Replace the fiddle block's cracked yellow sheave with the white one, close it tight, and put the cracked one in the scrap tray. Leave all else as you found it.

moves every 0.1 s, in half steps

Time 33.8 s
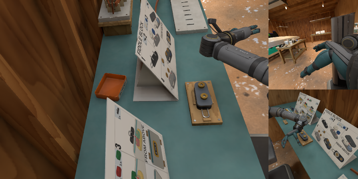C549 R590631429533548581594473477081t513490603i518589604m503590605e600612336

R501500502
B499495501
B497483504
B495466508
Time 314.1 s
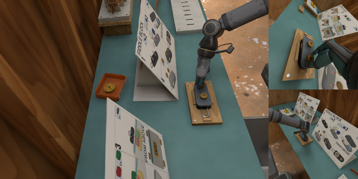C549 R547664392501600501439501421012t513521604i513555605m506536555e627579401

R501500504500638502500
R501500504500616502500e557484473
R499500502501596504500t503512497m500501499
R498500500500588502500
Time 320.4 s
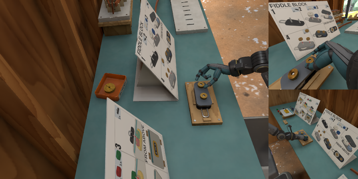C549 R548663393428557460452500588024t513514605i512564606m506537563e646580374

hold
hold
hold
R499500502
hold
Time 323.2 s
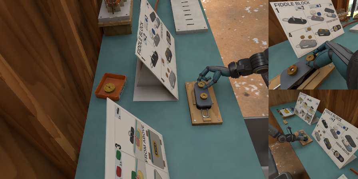C549 R548665393430556456447500585011t513522604i513554605m506537560e643580376

Rt508549465i512454462m500500497
Rt508548466
R499498502500506500500t508546468i513451462m500500497
R499498504500514500500t507544469i513450461
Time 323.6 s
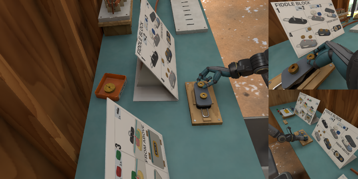C549 R549665392430556456447500585008t513526603i512558605m506537557e643580375

R500500502500522500500e522522449
R500500502498526500500m500500498
R500500502498528500500
R501500504500530500500
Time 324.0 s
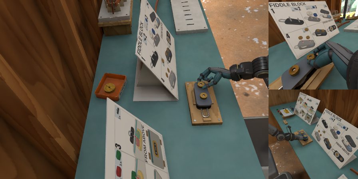C549 R549665392425556465457500590008t512526603i512558605m506537555e646584367

R501498504500530500500m500500498
R501498504500532500500
R501500504500532500500
R501500504500532500500
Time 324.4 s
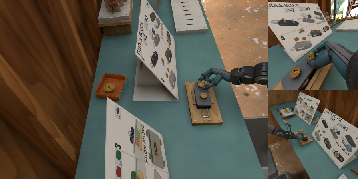C549 R549665392421556477472500596009t512526603i512558605m506537553e653595354

R500500502498530500500
R500498502498530500500e550682415
R500498502498530500500
R500500502500530500500
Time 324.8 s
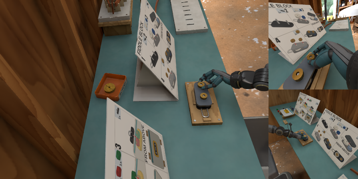C549 R549665391418556489487501599008t511527603i513558605m506537553e660619340

R501500504502526500500
hold
R502500508502512500500t511542471i513448460m500501500
hold
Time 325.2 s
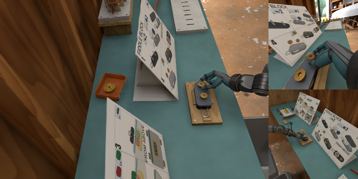C549 R549665391417556497496500600008t510528603i513559605m506537553e662633337

hold
hold
R500500508500508500500
R500500506500512500500
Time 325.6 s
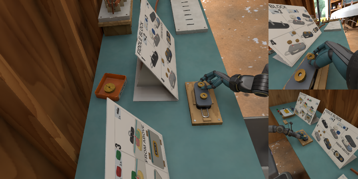C549 R549665391417556498498500600008t511528603i513559605m506538553e662634337

R501500506500518500500
R501500506500518500500
R501500506500516500500
hold
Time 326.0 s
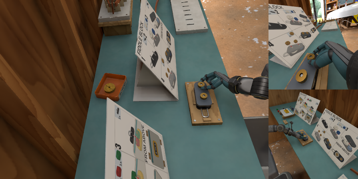C549 R549665391417556504505501600008t511528603i513559605m506538553e661640337

hold
hold
hold
R500500508502508500500
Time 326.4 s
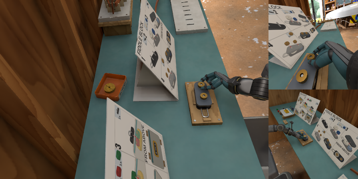C549 R549665391417556505507501600008t511528603i513559605m506538553e661641337

R502498508502512500500
R501498506502518500500
R501500506500518500500
hold
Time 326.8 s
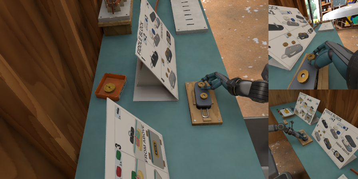C549 R549665391418556511514500599008t510528603i513559605m506538553e660644337

R500500508500510500500
hold
hold
Rt512542471i514449460
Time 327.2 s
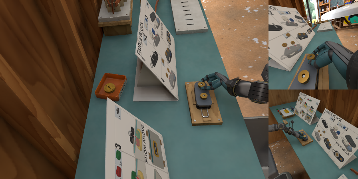C549 R549665391418556513516501599008t510528603i513559605m506538553e660645337

hold
Rt507524489i506467486
Rt499500500i501500500
Rt500499500i501501500
